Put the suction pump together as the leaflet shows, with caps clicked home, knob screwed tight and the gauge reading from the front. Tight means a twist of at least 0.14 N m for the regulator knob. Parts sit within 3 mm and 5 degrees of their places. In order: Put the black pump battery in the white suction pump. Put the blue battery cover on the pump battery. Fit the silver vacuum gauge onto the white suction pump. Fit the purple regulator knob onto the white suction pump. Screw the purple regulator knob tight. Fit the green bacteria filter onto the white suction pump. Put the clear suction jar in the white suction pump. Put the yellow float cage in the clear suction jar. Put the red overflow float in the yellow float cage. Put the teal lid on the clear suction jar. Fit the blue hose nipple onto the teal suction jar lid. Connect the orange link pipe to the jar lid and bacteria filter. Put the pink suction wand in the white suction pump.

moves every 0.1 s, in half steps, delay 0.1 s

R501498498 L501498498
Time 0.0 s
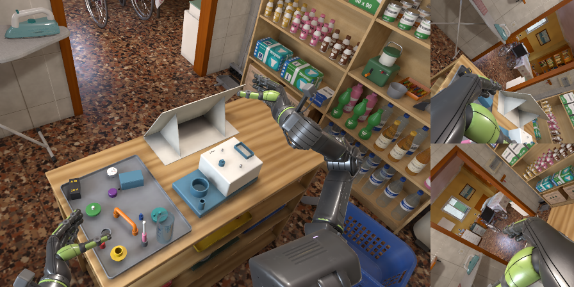C545 R546628436413507548549511587096t515488623i521606624m504606625r487607622l472604602e629671413 L454680349563500577575475439096t515512623i521394624m504394625r487393622l472396602e455722238

R501494498 L501492498
R501482498e500484500 L501480498e500482500
R503464497e502466501 L503466499e501466498
R503450497e500454500 L503452499e500454500
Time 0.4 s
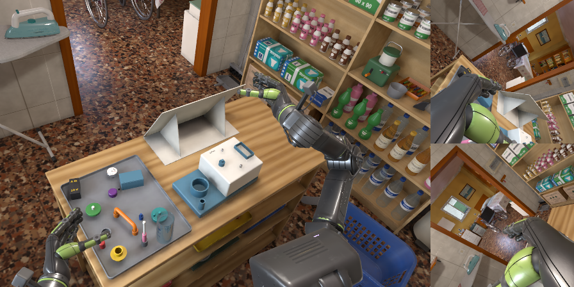C545 R546625436413507548549511587096t515488623i521606624m504606625r487607622l472604602e628670413 L454677349563500577575475439096t515512623i521394624m504394625r487393622l472396602e455721238

R501444498e496450500 L501444498e498452504
R501446498e497450501 L501446498e498452504
R502450496e500454500 L502450496e500454500
R503454497e500456500 L503454497e500456500
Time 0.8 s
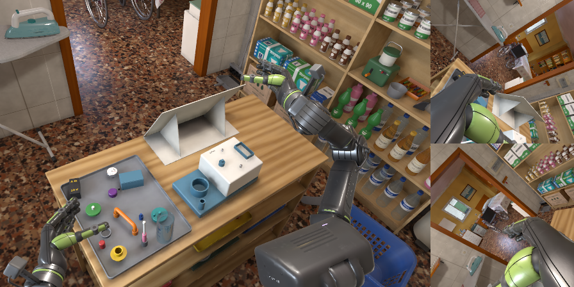C545 R545614436413507548549511587096t515488623i521606624m504606625r487607622l472604602e628659413 L454666349563500577575475439096t515512623i521394624m504394625r487393622l472396602e454711238

R503454497e500458500 L503454497e500456500
R503460499e503460499 L501460498e501460498
R501472498e507468499 L501472498e504466495
R502488496
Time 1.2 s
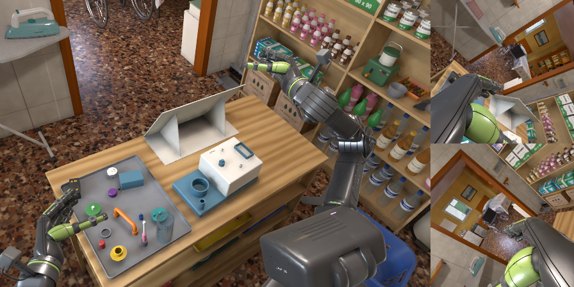C545 R546606436413507548549512587096t515488623i521606624m504606625r487607622l472604602e628650413 L454657349563500577575475439096t515512623i521394624m504394625r487393622l472396602e454701238

hold
hold
hold
hold
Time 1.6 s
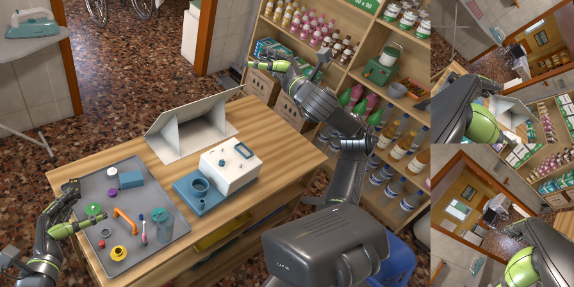C545 R546605436413507548549512587096t515488623i521606624m504606625r487607622l472604602e629648413 L454657349563500577575475439096t515512623i521394624m504394625r487393622l472396602e455699237

R502520496500510500500
R500546496500520500500
R498568495500528500500
R496574494500532500500
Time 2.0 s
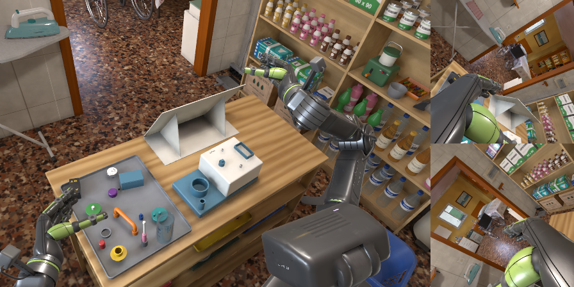C545 R546612436418507557557512581096t515488623i521606624m504606625r487607622l472604602e628648414 L454657349563500577575475439096t515512623i521394624m504394625r487393622l472396602e455699237

R497566492500530500500e472492509
R499552493500524500500e483478499
R498544495500520500500e498456486
R498546495500518500500e501436474
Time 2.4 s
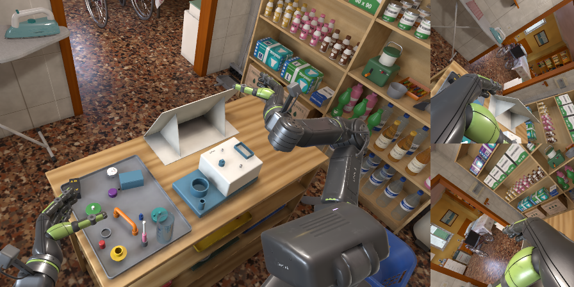C545 R545626436431507572572511568096t515488623i521606624m504606625r487607622l472604602e623647415 L454657349563500577575475439096t515512623i521394624m504394625r487393622l472396602e455699237

R500546496498520499500e495422467
R502540496498518499500e488430468
R503522499e491460481
R502506501498504499500
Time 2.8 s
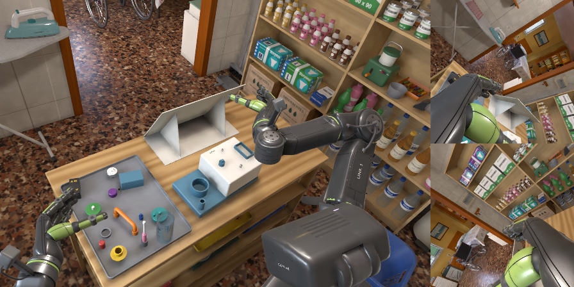C545 R545634436440506580580511559096t515488623i521606624m504606625r487607622l472604602e622632409 L454657349563500577575475439096t515512623i521394624m504394625r487393622l472396602e455699237

hold
R504498500
hold
hold
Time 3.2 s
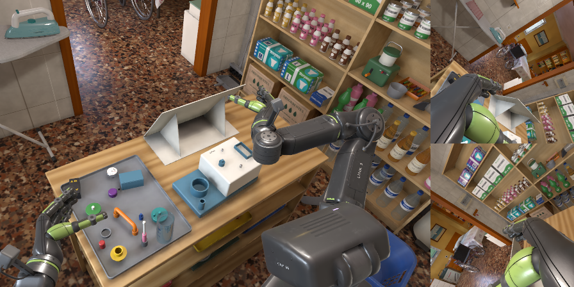C545 R545635436442507581581511558096t515488623i521606624m504606625r487607622l472604602e621631408 L454657349563500577575475439096t515512623i521394624m504394625r487393622l472396602e455699237

R503496497
R506496496
hold
hold
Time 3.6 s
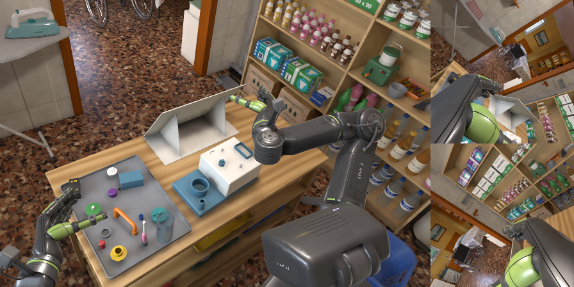C545 R546635436441507581581511558096t515488623i521606624m504606625r487607622l472604602e622631408 L454657349563500577575475439096t515512623i521394624m504394625r487393622l472396602e455699237

hold
R501498498
Ri501500500r500492501l500499501
Ri502500500m501500500r500462496l502480507
Rm502500500r502437471l505448499
Ri502500500m502500500r502446450l507437471
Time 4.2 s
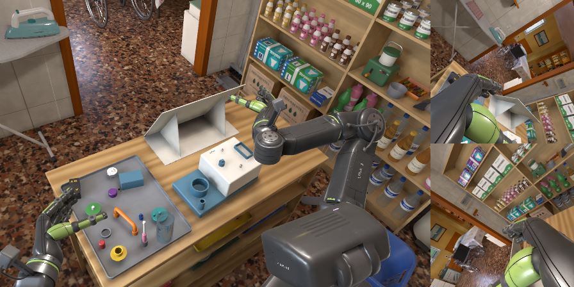C545 R546635436441507581581511558096t515488623i522605624m504606625r487594623l472600605e622631408 L454657349563500577575475439096t515512623i521394624m504394625r487393622l472396602e455699237

Rr502472451l505457452
Rr501495472l502486460
Rl500500484
Rr500501497l501500498
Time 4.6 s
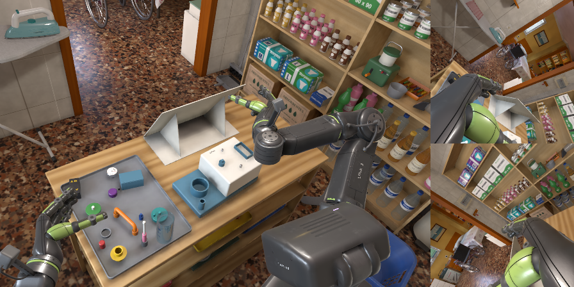C545 R546635436441507581581511558096t515488623i524605624m506606625r490540569l478538565e622631408 L454657349563500577575475439096t515512623i521394624m504394625r487393622l472396602e455699237

Rr500500498l501500498 B502503500
B509511501
Rl500501497 B518521503
B527532504
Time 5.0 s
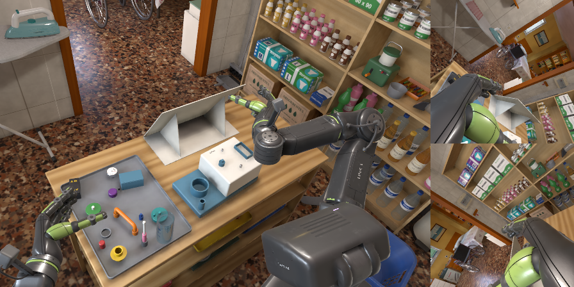C545 R545635436441507581581512558096t515488623i524605624m506606625r490540566l479539561e619631408 L453656349563500577575476439096t515512623i521394624m504394625r487393622l472396602e453699237

B534540505
B539545506
B539546506
B537545505
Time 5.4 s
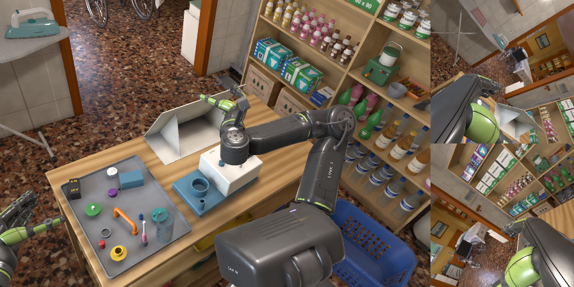C545 R520635432440507580580511559096t515488623i524605624m506606625r490540566l479539560e596630406 L430657344562499579576475440096t515512623i521394624m504394625r487393622l472396602e433699233

B533539505
B526530504
B517520503
B507509501
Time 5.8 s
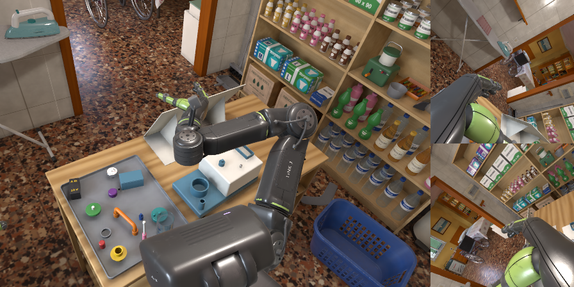C545 R495635429439507579579511560096t515488623i524605624m506606625r490540566l479539560e574631404 L406657339561499579577475441096t515512623i521394624m504394625r487393622l472396602e412699228

hold
R513498502
hold
hold
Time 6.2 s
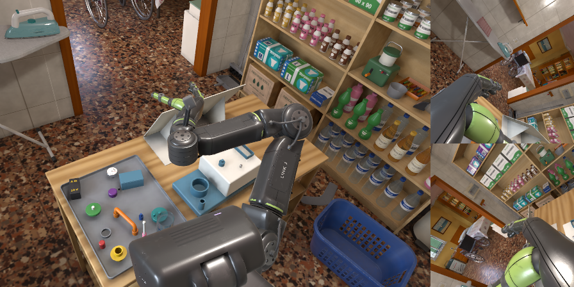C545 R495634429439507579579512560096t515488623i524605624m506606625r490540566l479539560e572631404 L406656339561500579577476441096t515512623i521394624m504394625r487393622l472396602e409699227

hold
hold
hold
hold
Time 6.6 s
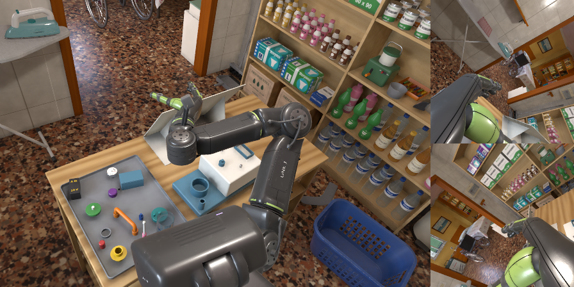C545 R493635429439507579579511560096t515488623i524605624m506606625r490540566l479539560e570631404 L404657339561500579577475441096t515512623i521394624m504394625r487393622l472396602e409699228

hold
E499500
E484501
E458502
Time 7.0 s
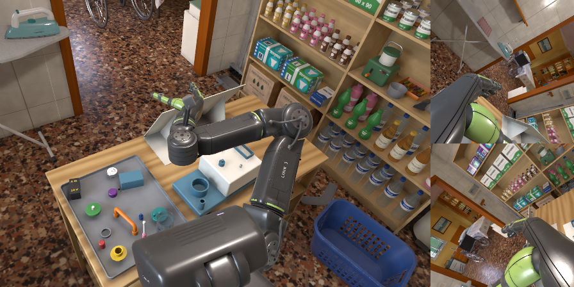C545 R494635429439507579579512560096t515488623i524605624m506606625r490540566l479539560e571631404 L405657339561500579577475441096t515512623i521394624m504394625r487393622l472396602e409699227

E433502
E426503
E443502
hold
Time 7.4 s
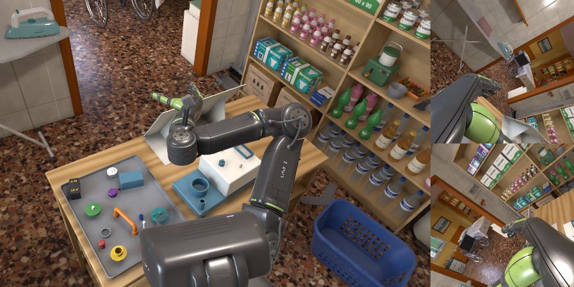C545 R494635429439507579579511560096t515488623i524605624m506606625r490540566l479539560e571631404 L404657339561500579577475441096t515512623i521394624m504394625r487393622l472396602e409699228

hold
hold
hold
hold
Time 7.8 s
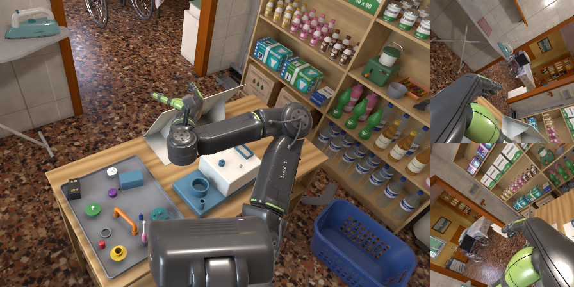C545 R494635429439507579579511560096t515488623i524605624m506606625r490540566l479539560e571631404 L404657339561500579577475441096t515512623i521394624m504394625r487393622l472396602e409699228

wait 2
R500500498
R498506500496498497500
R494514503493496495500
R487524504487496494500
R481536506481494491500
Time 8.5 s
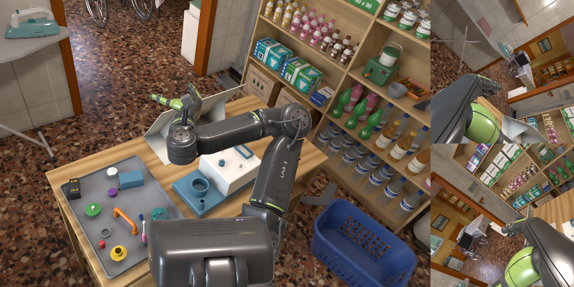C545 R493636429438510578578512561096t515488623i524605624m506606625r490540566l479539560e570631404 L404657339561500579577475441096t515512623i521394624m504394625r487393622l472396602e409699228

R475548503475490489500
R473560502469488488500
R470570500465486487500
R467578494459486486500e485508508
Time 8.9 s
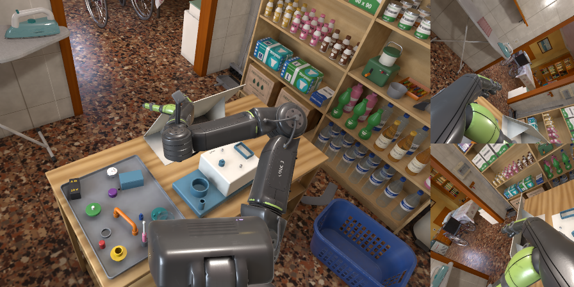C545 R487648430435528570576517563096t515488623i524605624m506606625r490540566l479539560e568633406 L404657339561500579577475441096t515512623i521394624m504394625r487393622l472396602e409699228

R464586485455484488500e483510508
R461592477449482489500e482516512
R460596466443480492500e482522514
R458594454438480496500e482524516
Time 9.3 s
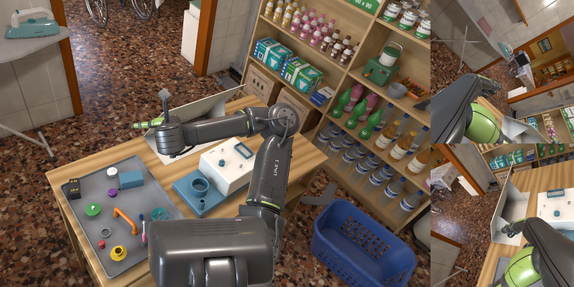C545 R478668427431554548570532564096t515488623i524605624m506606625r490540566l479539560e564636408 L404657339561500579577475441096t515512623i521394624m504394625r487393622l472396602e409699228

R457592444434482497500e480526515
R456586434431482503500e480532515
R454574425428486509500e480534515
R448558420423490514500e480536515
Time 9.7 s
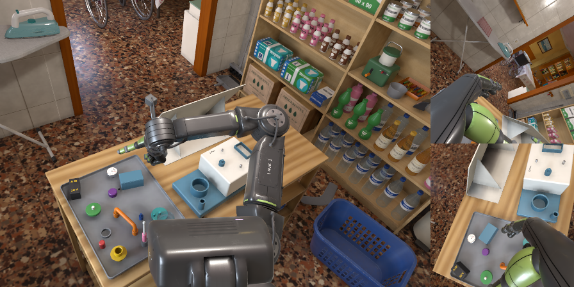C545 R468688414428569509563559551096t515488623i524605624m506606625r490540566l479539560e560641411 L404657339561500579577475441096t515512623i521394624m504394625r487393622l472396602e409699227

R442540420421496520500e478540515
R433522424420502526500e478540513
R424498435419512532500e478538511
R413476454419526535500e478542511
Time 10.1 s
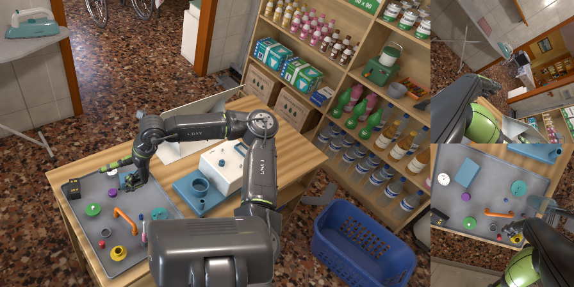C545 R455698396419551471551585510096t515488623i524605624m506606625r490540566l479539560e555649414 L404657339561500579577475441096t515512623i521394624m504394625r487393622l472396602e409699227

R400456477416540537500e472544510
R391442500414550537500e469542508
R392432524415558533500e467540506
R399428543415564529500e463536503
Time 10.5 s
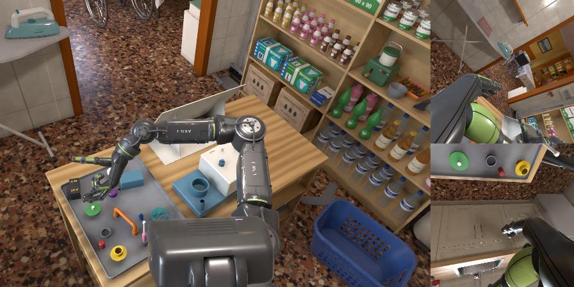C545 R433688390403509476521581446096t515488623i524605624m506606625r490540566l479539560e549657416 L404657339561500579577475441096t515512623i521394624m504394625r487393622l472396602e409699227

R410432555416566523500e462532501
R419440562413566519500
R431448565411562514500
R445462567409558514500
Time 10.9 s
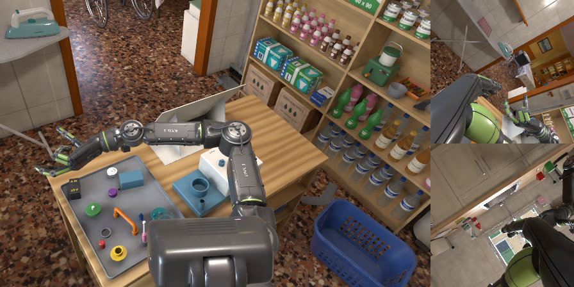C545 R412674404404492525474533409096t515488623i524605624m506606625r490540566l479539560e540664416 L404657339561500579577475441096t515512623i521394624m504394625r487393622l472396602e409699227

R457476567408558512500
R467494564408556510500
R476508559410552510500
R485528554412552508500e457532486
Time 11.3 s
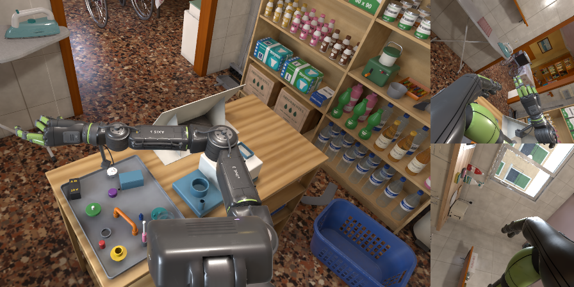C545 R402670420423517561437471428096t515488623i524605624m506606625r490540566l479539560e531669415 L404657339561500579577475441096t515512623i521394624m504394625r487393622l472396602e409699227

R493544550414552507500e459524486
R503554541418552507500
R510566534421550504500
R517564526425550502500
